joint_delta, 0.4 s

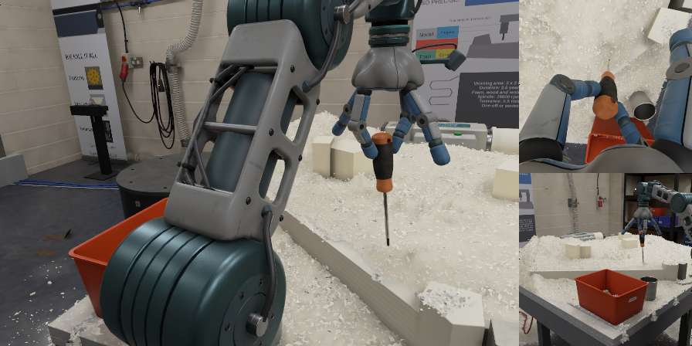R joints 77 -22 29 54 2 97 -156, 348 -522 1110, 0 0 -100, -17 99 0, 28, tips 0 -22 157, 110 0 148, 0 24 158, -116 0 145. Torso joints 576. Camera -166 -138 1274, 91 -29 -31, -32 -95 -5

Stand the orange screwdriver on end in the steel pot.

R516406355697533447544485t500506497i489500506m500488495r508500506
